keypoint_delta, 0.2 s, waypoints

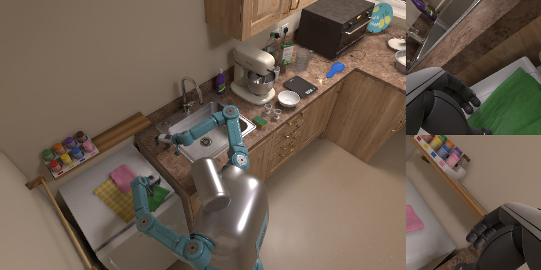R -330 1327 1087, -38 91 17, -82 -42 38, 36, tips 15 22 125, 21 72 126, 4 72 126. L -387 1531 937, -7 100 5, -46 1 -89, 34, tips 15 -23 124, 21 -73 125, 4 -71 125. Base. Camera 2399, -5 75 66, 100 6 0

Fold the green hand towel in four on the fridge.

R500500500496498502503502499t500500500i500500500m500500500 L499503500505500505500499496t501498500i500502500m500501500 B500500500
